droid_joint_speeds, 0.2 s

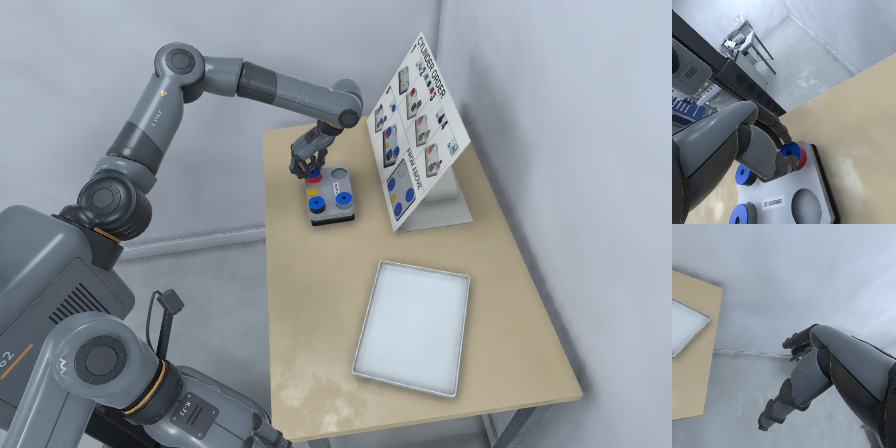R joints 82 44 -46 121 65 -111 82, 504 -7 309, 0 0 -100, 100 0 0, 96, tips 17 -13 122, 29 106 123, 6 107 125, -18 107 121. L joints 74 119 -106 88 125 -100 -161, 215 638 67, 0 1 -100, 70 71 1, 21, tips 20 -28 123, 25 -64 123, 6 -67 124, -14 -43 56. Torso joints 609. Base. Camera 725 -72 915, -34 53 -78, 89 45 -9

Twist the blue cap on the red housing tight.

[-0.04, 0.05, 0.04, 0.05, 0.01, 0.00, -0.01, 0.00, 0.000, 0.000, 0.000, 0.000, 0.000, 0.000, 0.000, 0.000, 0.000, 0.000, 0.000, 0.000, 0.04, 0.13, 0.12, 0.11, -0.04, -0.11, 0.11, 0.93, 0.000, -0.010, -0.006, 0.000, 0.000, 0.000, 0.000, 0.000, 0.000, 0.000, 0.000, 0.000, 0.000, 0.000, 0.000, 0.00]
